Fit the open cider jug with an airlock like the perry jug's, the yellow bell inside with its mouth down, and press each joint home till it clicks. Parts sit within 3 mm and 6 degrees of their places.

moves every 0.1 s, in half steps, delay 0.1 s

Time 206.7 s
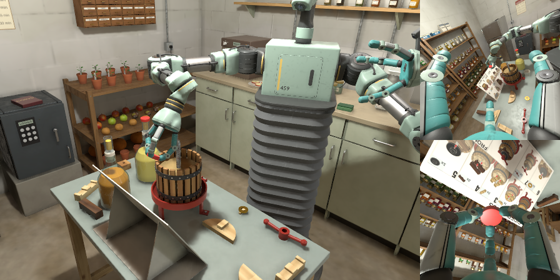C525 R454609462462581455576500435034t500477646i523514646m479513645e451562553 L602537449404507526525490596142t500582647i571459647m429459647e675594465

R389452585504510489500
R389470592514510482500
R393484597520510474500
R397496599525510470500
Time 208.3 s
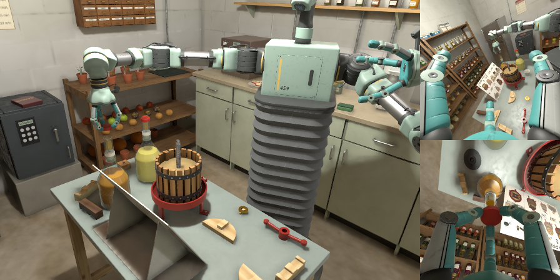C525 R403608511500600500562500422034t500477646i523514646m479513645e448554566 L602537449404507526525490596142t500582647i571459647m429459647e675594465

hold
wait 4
R507496499
hold
hold
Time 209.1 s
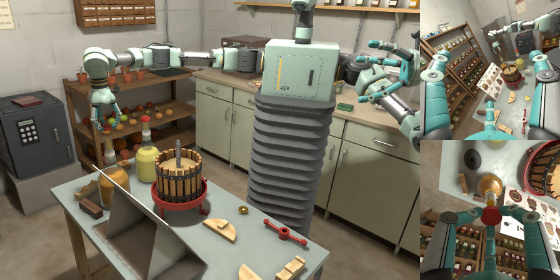C525 R403608511500600500562500422034t500477646i524514646m479513645e448554565 L602537449404507526525490596142t500582647i571459647m429459647e675594465

hold
hold
R502514503
R502530503
R501544504i467482480m530483481
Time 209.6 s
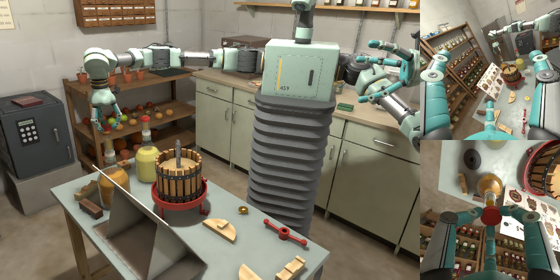C525 R403609511500600500562500422034t500477646i524514646m479513645e448554565 L602537449404507526525490596142t500582647i571459647m429459647e675594465

R502544503
R502532503
hold
hold
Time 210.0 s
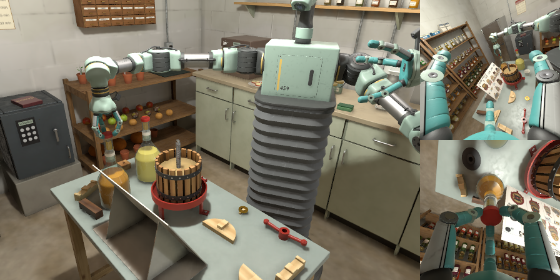C525 R403616511500600500562500422034t500477646i523514646m479513645e448557566 L602537449404507526525490596142t500582647i571459647m429459647e675594465

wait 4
R501498502
hold
R501500502
R502502503
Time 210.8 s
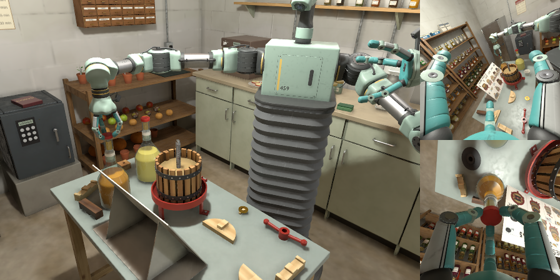C525 R403617511500600500562500422034t500477646i523514646m479513645e448558566 L602537449404507526525490596142t500582647i571459647m429459647e675594465

R502506503
R502508503
R504508502
R504508502
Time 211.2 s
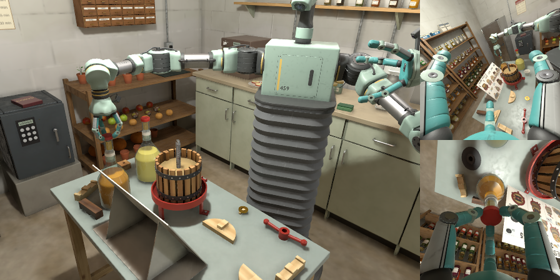C525 R403618511500600500562500422034t500477646i523514646m479513645e448558566 L602537449404507526525490596142t500582647i571459647m429459647e675594465

R504510502
R504510502
R504514502
R503516500i468482480m531485481
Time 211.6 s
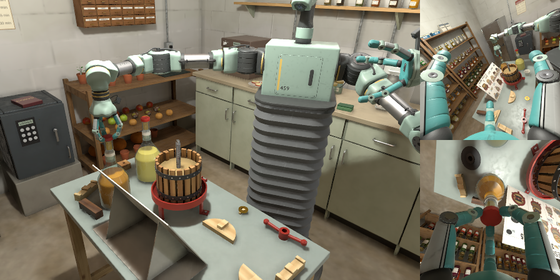C525 R403619511500600500562500422034t500477646i523514646m479512645e448559566 L602537449404507526525490596142t500582647i571459647m429459647e675594465

R501520502
R501520502
R501498502500500500500
Rt500524488i470482482m529483482
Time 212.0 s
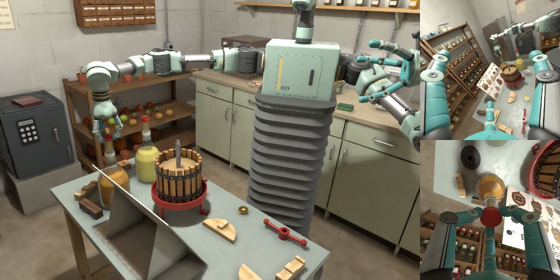C525 R403620511500600499562500422033t500477645i523514645m479512645e448559566 L603537449404507526525490596142t500582647i571459647m429459647e675594465

hold
hold
hold
hold
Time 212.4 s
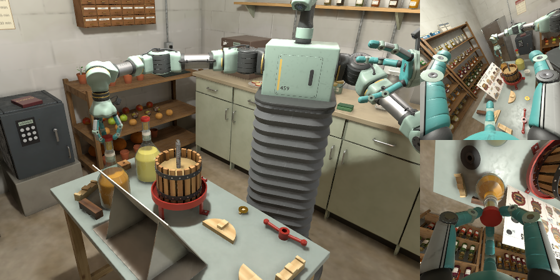C525 R403620511500600499562499422033t500477645i523514645m479512645e448559566 L602537449404507526525490596142t500582647i571459647m429459647e675594465

R502498503
R502496503
R502494503
hold
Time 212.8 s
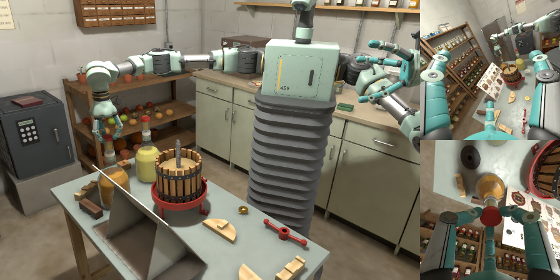C525 R403620511500600499562499422033t500477646i523514645m479512645e448559566 L602537449404507526525490596142t500582647i571459647m429459647e675594465

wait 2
R502496503501500502500t500513495i484490493m516491493
Rt500500499i499500500m501500500
R501498502t500499500i501501500m499501500
Rt500498500i502501500m498501500
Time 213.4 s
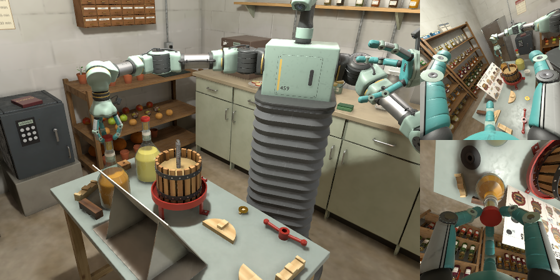C525 R403619511500600500562500422036t500475646i523515646m477513646e448559566 L602537449404507526525490596142t500582647i571459647m429459647e675594465

Rt500497500i503501500m498501500
R504496502t500491500i507503500m493504500
R504482502t500487500i511505500m489506501
R506462501i508504500m491505501
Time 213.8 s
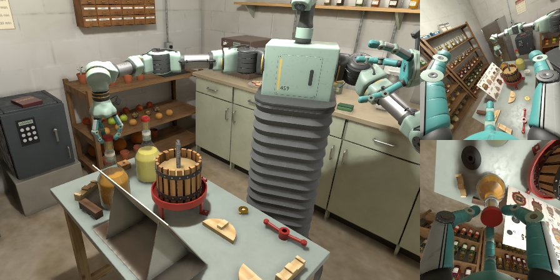C525 R403620511500600500562500422047t500469646i528517646m473515646e448559566 L602537449404507526525490596142t500582647i571459647m429459647e675594465

R508436504498500504500i504502500
R514416505495500509500
R521414511490500520500m499501500
R531422514488500530500
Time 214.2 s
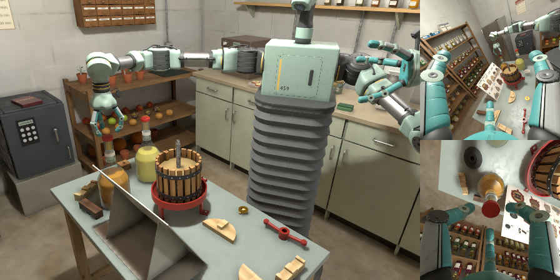C525 R403610512497600498562501422062t500461646i534520646m466519646e448556568 L602537449404507526525490596142t500582647i571459647m429459647e675594465

R536438517484500538500
R539450518482500539500
R539462518482500539500
R535468516484500535500
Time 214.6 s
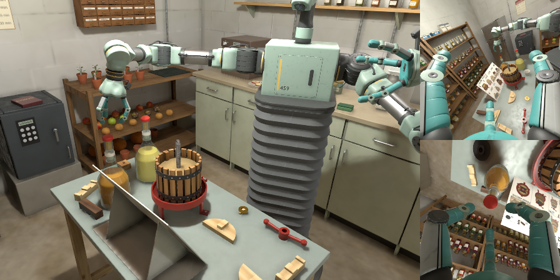C525 R408601514477597490561507421063t500461646i534520646m466520646e448555582 L602537449404507526525490596142t500582647i571459647m429459647e675594465

R530476512487500528500
R522482508489500521500
R515488506
hold
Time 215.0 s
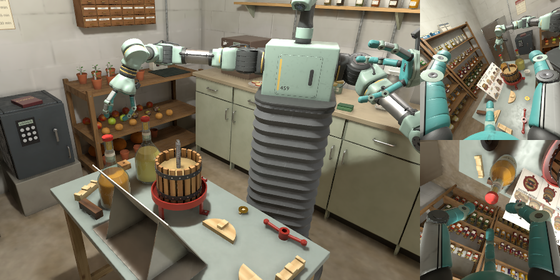C525 R411597515462591483560510421063t500461646i534520646m466520646e449556592 L602537449404507526525490596142t500582647i571459647m429459647e675594465

hold
hold
hold
hold
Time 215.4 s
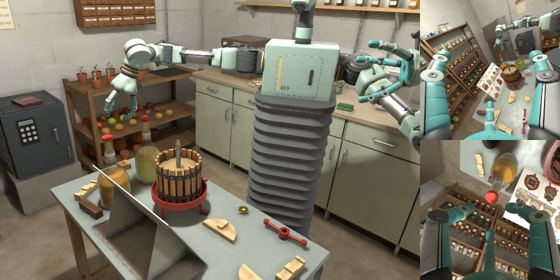C525 R412597515461590483560511420063t500461646i534520646m466520646e450556594 L602537449404507526525490596142t500582647i571459647m429459647e675594465

hold
hold
hold
hold
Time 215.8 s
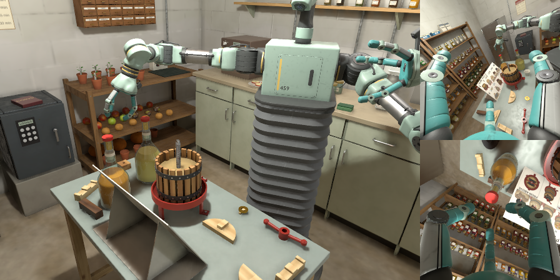C525 R412597516461590483560511421063t500461646i534520646m466520646e450556594 L602537449404507526525490596142t500582647i571459647m429459647e675594465

hold
hold
hold
hold
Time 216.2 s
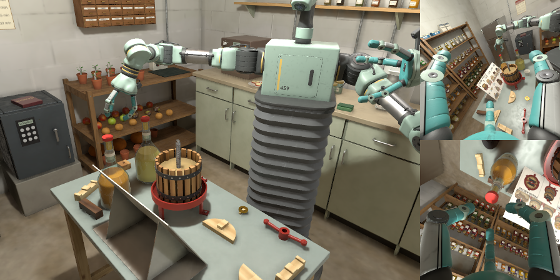C525 R412597516461590483560510421063t500461646i534520646m466520646e450556594 L602537449404507526525490596142t500582647i571459647m429459647e675594465

done
